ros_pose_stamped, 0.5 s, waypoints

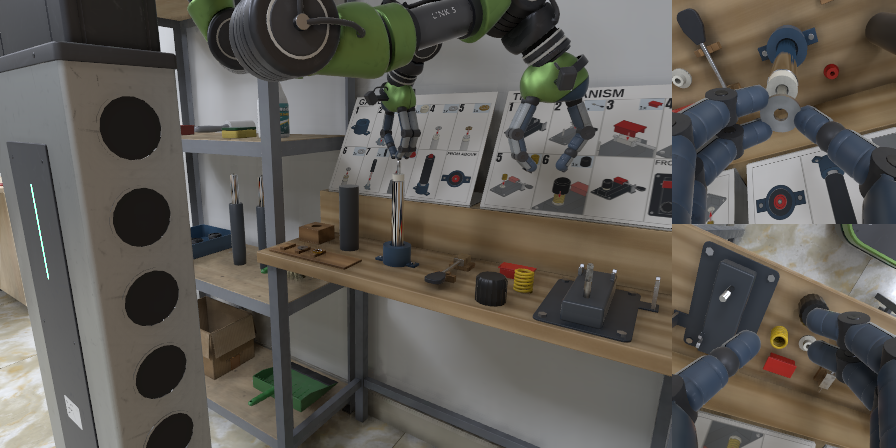R 372 -401 264, 0 0 -100, -50 86 0, 30, tips 0 -24 145, 12 23 147, -12 23 147. L 495 -71 255, -1 -3 -100, 40 92 -3, 14, tips 0 15 145, 12 -18 146, -12 -14 146. Base. Camera -339 -568 337, 75 61 -24, 63 -78 -1
right_pose: {position: {x: 0.3719, y: -0.4006, z: 0.2638}, orientation: {x: 0.260, y: -0.966, z: 0.000, w: 0.002}}
right_gripper: {position: 0.0295}
right_thumb: {thumb_x: 0.0000, thumb_y: -0.0241, thumb_z: 0.1452}
right_index: {index_x: 0.0115, index_y: 0.0226, index_z: 0.1467}
right_middle: {middle_x: -0.0115, middle_y: 0.0226, middle_z: 0.1467}
left_pose: {position: {x: 0.4946, y: -0.0706, z: 0.2552}, orientation: {x: 0.203, y: 0.979, z: -0.017, w: 0.000}}
left_gripper: {position: 0.0144}
left_thumb: {thumb_x: 0.0000, thumb_y: 0.0152, thumb_z: 0.1445}
left_index: {index_x: 0.0115, index_y: -0.0181, index_z: 0.1462}
left_middle: {middle_x: -0.0115, middle_y: -0.0144, middle_z: 0.1458}
base: {forward: 0.0000, left: 0.0000, turn_left: 0.000}

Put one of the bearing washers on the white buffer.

right_pose: {position: {x: 0.3719, y: -0.4006, z: 0.2637}, orientation: {x: 0.260, y: -0.966, z: 0.000, w: 0.002}}
right_gripper: {position: 0.0301}
right_thumb: {thumb_x: 0.0000, thumb_y: -0.0243, thumb_z: 0.1452}
right_index: {index_x: 0.0115, index_y: 0.0229, index_z: 0.1468}
right_middle: {middle_x: -0.0115, middle_y: 0.0229, middle_z: 0.1468}
left_pose: {position: {x: 0.4962, y: -0.0722, z: 0.2489}, orientation: {x: 0.203, y: 0.979, z: -0.017, w: 0.000}}
left_gripper: {position: 0.0004}
left_thumb: {thumb_x: 0.0000, thumb_y: 0.0072, thumb_z: 0.1418}
left_index: {index_x: 0.0115, index_y: -0.0084, index_z: 0.1432}
left_middle: {middle_x: -0.0115, middle_y: -0.0091, middle_z: 0.1443}
base: {forward: 0.0001, left: 0.0000, turn_left: 0.000}
